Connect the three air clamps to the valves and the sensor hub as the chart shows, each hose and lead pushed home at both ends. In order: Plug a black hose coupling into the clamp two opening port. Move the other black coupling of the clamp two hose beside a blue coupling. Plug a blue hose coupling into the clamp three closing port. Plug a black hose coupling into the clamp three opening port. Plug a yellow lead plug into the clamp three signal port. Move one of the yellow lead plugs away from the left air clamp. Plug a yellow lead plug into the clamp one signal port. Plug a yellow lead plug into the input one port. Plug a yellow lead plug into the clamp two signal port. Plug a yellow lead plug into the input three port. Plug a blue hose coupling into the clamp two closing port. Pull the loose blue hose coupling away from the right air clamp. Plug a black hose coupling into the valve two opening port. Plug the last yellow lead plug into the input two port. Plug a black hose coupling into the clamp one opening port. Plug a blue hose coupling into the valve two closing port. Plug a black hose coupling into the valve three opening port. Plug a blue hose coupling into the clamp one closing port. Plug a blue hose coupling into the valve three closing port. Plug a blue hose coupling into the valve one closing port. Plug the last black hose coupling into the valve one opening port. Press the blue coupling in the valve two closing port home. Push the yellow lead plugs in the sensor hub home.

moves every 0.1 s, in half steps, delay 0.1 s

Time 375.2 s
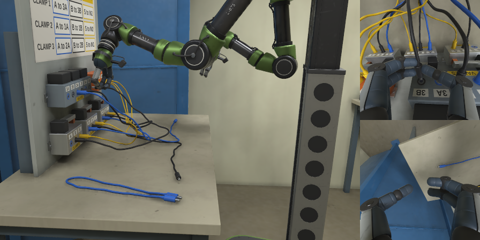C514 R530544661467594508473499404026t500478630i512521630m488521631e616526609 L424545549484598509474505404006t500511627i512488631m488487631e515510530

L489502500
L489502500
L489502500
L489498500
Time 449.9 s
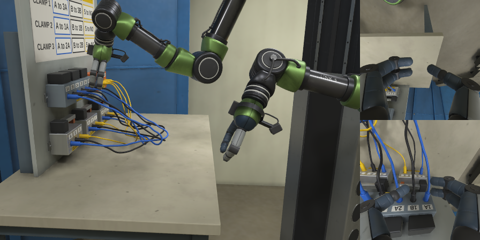C514 R437537506480597486521490403043t500469630i512529631m488529630e527523520 L527566431462592507483500402026t500522630i512479630m488479630e637526434

R644498456495476510500
R638500458495476508500
R627500462495478508500
R608500469496480506500
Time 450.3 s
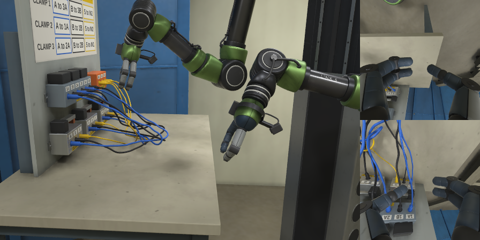C514 R459536499477595481534489407046t500468630i512531631m488531630e547527525 L527566431462592507483500402026t500522630i512479630m488479630e637526434

R583500476497486503500
R556500484496490501500
hold
hold
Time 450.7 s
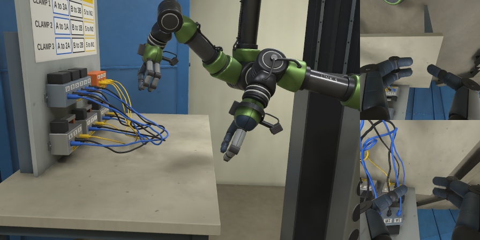C514 R472536495476594477542489410046t500468630i512531631m488531630e556528529 L527566431462592507483500402026t500522630i512479630m488479630e637526434

R504498499500500500500
hold
hold
R497498514t500503500i500497500m500498500
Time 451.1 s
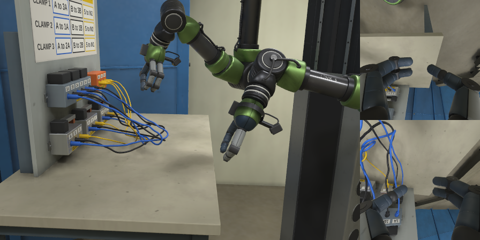C514 R473536494476594477542489410046t500468630i512531631m488531630e556528529 L527566431462592507483500402026t500522630i512479630m488479630e637526434

R489498529500502500500t500511500i500489500m500489500
R478496557501506497500t500503499i500498499m500498500
R466496581503508497500t500509496i500493497m500493498
R454494606503510497500t500505500i500495500m500495500
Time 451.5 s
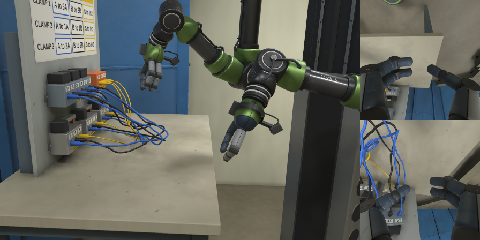C514 R471536500476595477540488409034t500474629i512525631m488525631e555528529 L527566431462592507483500402026t500522630i512479630m488479630e637526434

R443494625504512494500t500504501i500496501m500495501
R439492635504514494500t500502502i500497501m500496501
R436492640504514494500t500506497i500495498m500495498
R437492642505516496500t500501500i500499500m500499500
